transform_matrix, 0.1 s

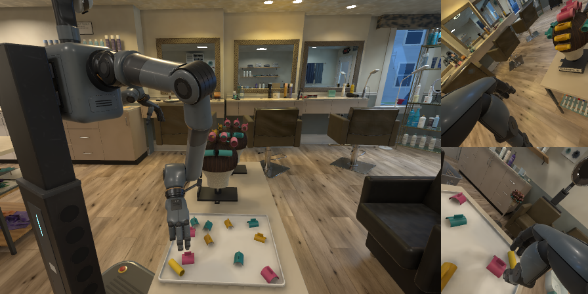R 39 -466 76, -9 -9 -99, -73 -67 13, 38, tips 17 20 124, 26 74 124, 6 74 124, -13 40 67. L 506 129 332, 0 0 -100, -100 0 0, 96, tips 17 13 122, 29 -106 123, 6 -107 125, -18 -107 121. Base. Camera -381 -857 568, 82 49 -30, 51 -86 -1
right matrix: 0.680 -0.728 -0.094 0.039 -0.734 -0.673 -0.095 -0.466 0.005 0.133 -0.991 0.076; gripper: 0.038; thumb: 0.017 0.020 0.124; index: 0.026 0.074 0.124; middle: 0.006 0.074 0.124; ring: -0.013 0.040 0.067
left matrix: 0.000 -1.000 0.000 0.506 -1.000 0.000 0.000 0.129 0.000 0.000 -1.000 0.332; gripper: 0.096; thumb: 0.017 0.013 0.122; index: 0.029 -0.106 0.123; middle: 0.006 -0.107 0.125; ring: -0.018 -0.107 0.121
base: 0.000 0.000 0.000

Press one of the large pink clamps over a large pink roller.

right matrix: 0.679 -0.728 -0.094 0.040 -0.734 -0.673 -0.094 -0.473 0.006 0.133 -0.991 0.060; gripper: 0.028; thumb: 0.016 0.026 0.123; index: 0.026 0.070 0.124; middle: 0.006 0.070 0.124; ring: -0.013 0.040 0.066
left matrix: 0.000 -1.000 0.000 0.507 -1.000 0.000 0.000 0.129 0.000 0.000 -1.000 0.332
